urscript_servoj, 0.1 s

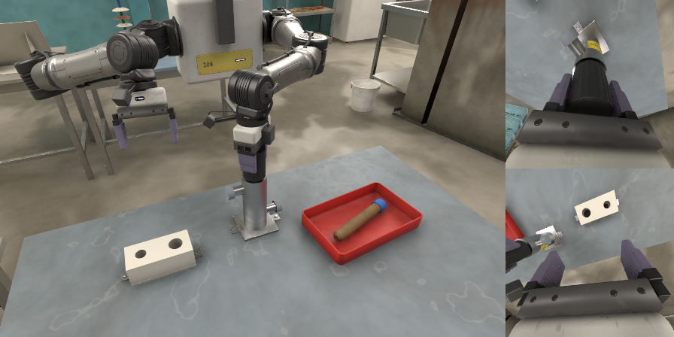R joints 86 56 -72 104 -105 94 55, 566 -323 300, 33 -5 -94, -17 -99 0, 94. L joints 90 -8 -87 48 87 -92 102, 612 -103 217, 1 1 -100, -71 71 0, 56. Torso joints 283. Camera 1186 -328 632, -76 29 -58, 37 93 -2
servoj([1.5092, 0.9720, -1.2533, 1.8145, -1.8291, 1.6446, 0.9603]) # right
rq_move(1) # right
servoj([1.5640, -0.1454, -1.5196, 0.8443, 1.5172, -1.6097, 1.7736]) # left
rq_move(104) # left
set_torso([0.283])

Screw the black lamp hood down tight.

servoj([1.5072, 0.9717, -1.2521, 1.8140, -1.8308, 1.6443, 0.9598]) # right
servoj([1.5578, -0.1461, -1.5111, 0.8375, 1.5163, -1.6112, 1.3137]) # left
rq_move(131) # left
